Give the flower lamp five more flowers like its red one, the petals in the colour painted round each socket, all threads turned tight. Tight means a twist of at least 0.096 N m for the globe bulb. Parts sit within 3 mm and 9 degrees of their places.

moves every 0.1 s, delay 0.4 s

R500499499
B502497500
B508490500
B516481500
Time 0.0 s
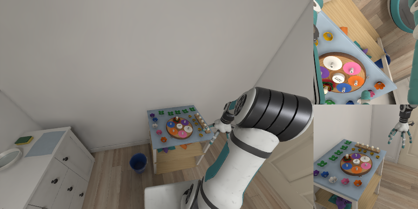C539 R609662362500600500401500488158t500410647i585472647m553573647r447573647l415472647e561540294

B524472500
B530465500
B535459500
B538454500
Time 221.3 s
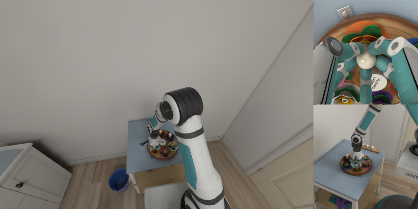C539 R496700362500600500559500580023t500481646i518494646m512516646r489516647l482494647e520551313

R502499499501551501500
R502499500500551500500
R501499500500552500500
R501499499500552500500
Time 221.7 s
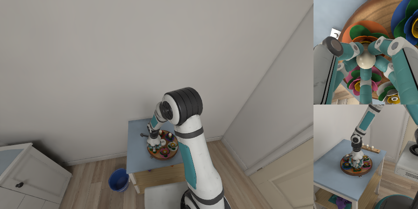C539 R496700362500600500599500513023t500481646i518494646m512516646r489516647l482494647e520551313

R502498499500548500500
R502499499500529500500
R501499499500510500500
hold
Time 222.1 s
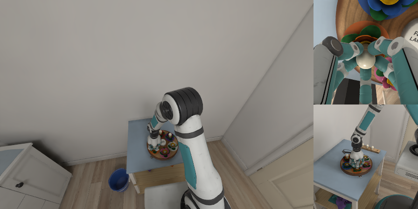C539 R496700363500600500579500439023t500481646i518494646m512516646r488516647l482493647e520551313

hold
R501498499500499500500t500506497i494503496m494495496r504493496l508503496
R501498499500498500500t500502499i498501499m498498499r501497499l503501499
R502499499500497500500t500499500i501500500m501500500r500501500l499500500
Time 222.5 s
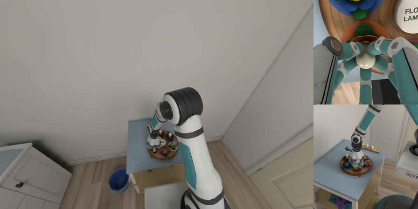C539 R496700362500600500560500420023t500481646i518494646m512516646r488516647l482493647e520551313

R502499499500493500500
R501499499500476500500m501501500r500501500
R501499499500458500500t500499500i501500500l500500499
R501499499500450500500t500497500i503499500m502503500r498502500l498500500
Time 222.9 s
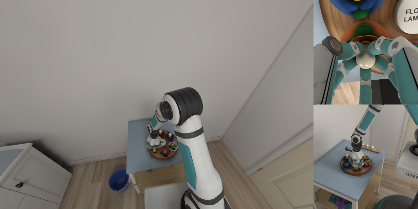C539 R496700362500600500562500422025t500480647i519493646m512516646r487517647l481493647e520551313

R501499499500449500500t500496500i504498500r498503500l496499500
R500499499500449500500i503499500
R501499499500449501500i501499500
R501499499500449501500m500501500l499500499
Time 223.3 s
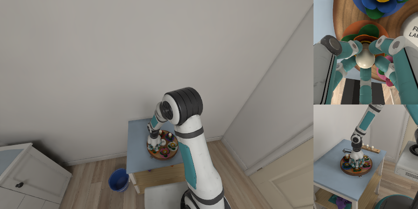C539 R496700362501600500594499466028t500478647i521493646m513517646r487518647l480492647e520551313

R501499500500449500500
R501499500500449500500i501500500
R501499499500449500500
R501499499500449500500
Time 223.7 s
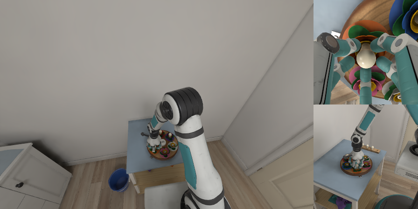C539 R496700362500600500591500542034t500475647i523492646m515519646r485520647l476492647e520551313

R501499499500449500500r500500499
R501499499500449500500
R501499499500449500500
R501499499500449500500
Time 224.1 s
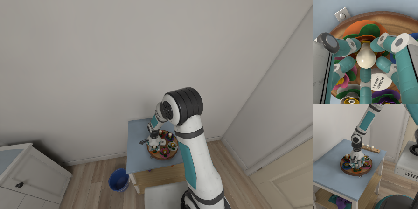C539 R496700362500600500534500594034t500475647i524492646m515520646r485520647l476492646e520551313

R502499499500449500500
R502499500500448500500
R501499500500448500500
R501499499500449500500
